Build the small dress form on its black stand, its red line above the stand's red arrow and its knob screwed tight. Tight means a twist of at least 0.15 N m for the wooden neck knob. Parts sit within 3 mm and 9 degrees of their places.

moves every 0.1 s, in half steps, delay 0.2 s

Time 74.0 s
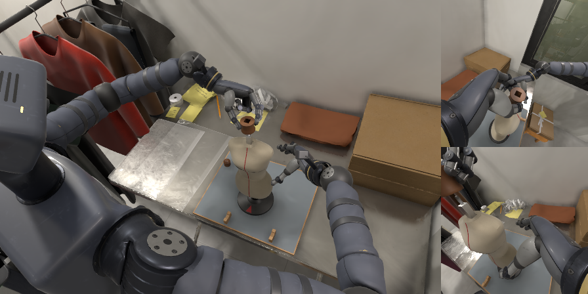C550 R518690387428566521527499596096t515482619i521611622m504613622r487613618l472611598e540645275 L499651395519565426403501476031t514478624i523432625m506431625r490457556l478458551e390646431

L499530502500498500500
L499528502
L500528500e494508498
L500528500
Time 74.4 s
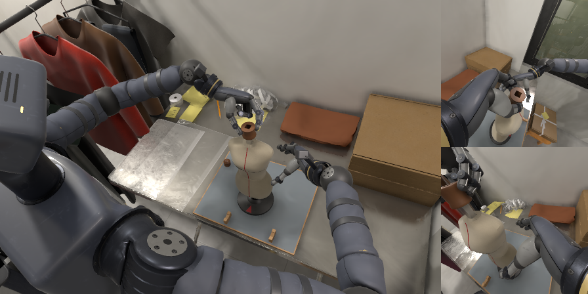C550 R518690387427566521527499596096t515482619i521611622m504613622r487613618l472611598e540645275 L499657395520565427403502475031t514478624i523432625m506431626r490457556l478458551e389650430

L500524500
L500520500500498500500
L500514500
L500508500
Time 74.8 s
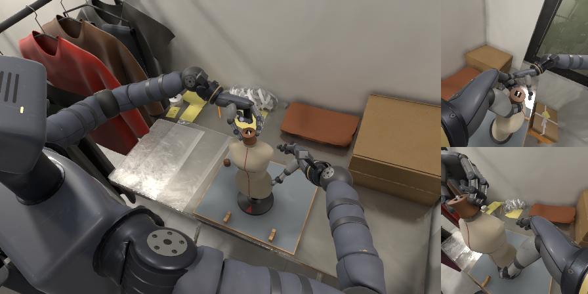C550 R518690387427566521527499596096t515482619i521612622m504613622r487613618l472611598e540645275 L499662395521565427403502475031t514478624i523432625m506431626r490457556l478458551e388652429

L500504500
hold
hold
Lt502480495i499511498m500510497
